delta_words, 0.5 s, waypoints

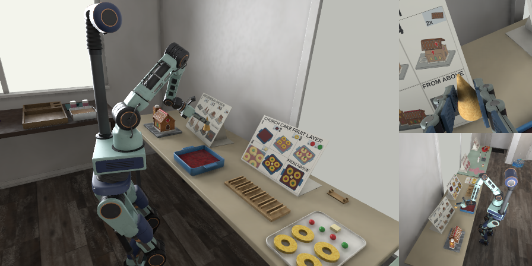R 56 546 1510, 77 57 27, 33 0 -94, 28. Base. Camera 731, 1 38 92, 100 -3 0

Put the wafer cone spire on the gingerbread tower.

R left 143 up 32 away 129 ccw 18 close 2 B500500500
